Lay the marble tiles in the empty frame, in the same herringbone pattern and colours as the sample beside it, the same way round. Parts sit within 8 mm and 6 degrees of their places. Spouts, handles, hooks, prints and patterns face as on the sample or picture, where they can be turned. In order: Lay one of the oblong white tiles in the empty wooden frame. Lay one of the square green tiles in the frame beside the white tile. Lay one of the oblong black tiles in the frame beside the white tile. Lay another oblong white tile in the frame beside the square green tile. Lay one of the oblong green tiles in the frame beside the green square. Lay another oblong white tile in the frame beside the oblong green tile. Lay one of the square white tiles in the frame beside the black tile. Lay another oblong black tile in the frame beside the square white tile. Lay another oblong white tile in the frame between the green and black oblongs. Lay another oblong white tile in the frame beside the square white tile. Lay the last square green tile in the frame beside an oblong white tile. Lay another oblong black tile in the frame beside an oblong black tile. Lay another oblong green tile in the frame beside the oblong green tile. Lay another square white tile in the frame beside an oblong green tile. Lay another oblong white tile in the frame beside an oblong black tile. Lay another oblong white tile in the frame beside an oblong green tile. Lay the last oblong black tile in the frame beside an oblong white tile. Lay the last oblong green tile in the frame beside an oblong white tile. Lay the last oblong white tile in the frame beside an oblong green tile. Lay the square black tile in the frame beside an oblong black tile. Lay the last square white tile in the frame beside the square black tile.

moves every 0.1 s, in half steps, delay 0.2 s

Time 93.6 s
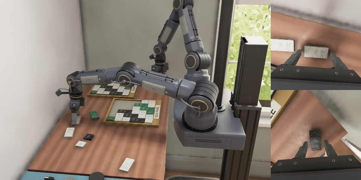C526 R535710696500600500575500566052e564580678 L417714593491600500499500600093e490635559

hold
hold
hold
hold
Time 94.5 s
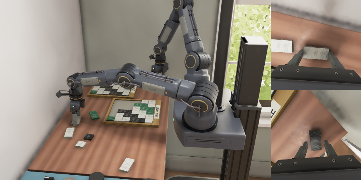C526 R535710696500600500575500566052e565580678 L417715593492600500499500600079e490636559

L533448508499502502500
L555458514497504501500
L578472521497506501500
L599486526496508500500
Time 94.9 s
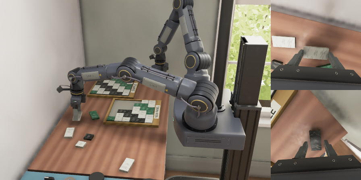C526 R535710696500600500575500566052e565580678 L421706595491600500500500600079e493622559

L612490531496510500500
L620498534497510498500
L618504533497510498500
L608510529496508500500
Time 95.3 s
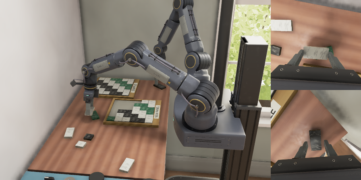C526 R535710696500600500575500566052e564580678 L441703601490600498506503600079e503605561

L592512525496506500500
L570512519498506499500
L545510510
L523506504
